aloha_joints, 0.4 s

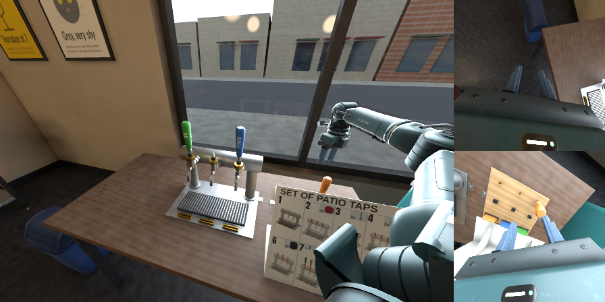R joints 117 81 -120 55 -85 91 -21, 371 -684 243, -1 1 -100, -10 -100 -1, 52. L joints 115 73 -95 108 -104 87 53, 499 402 386, 51 19 -84, 33 -94 -1, 32. Torso joints 412. Base. Head -29 30. Camera 108 -44 605, 75 -42 -51, -49 -87 0
[2.016, 1.269, -1.658, 1.884, -1.810, 1.515, 0.926, 0.29, 2.043, 1.407, -2.089, 0.956, -1.478, 1.586, -0.373, 0.48, 0.412, 0.000, 0.000, 0.000, -0.515, 0.531]

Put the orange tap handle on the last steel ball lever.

[2.015, 1.269, -1.658, 1.883, -1.810, 1.515, 0.926, 0.29, 1.862, 1.427, -2.121, 0.876, -1.377, 1.405, -0.655, 0.48, 0.412, 0.000, 0.000, 0.000, -0.514, 0.531]
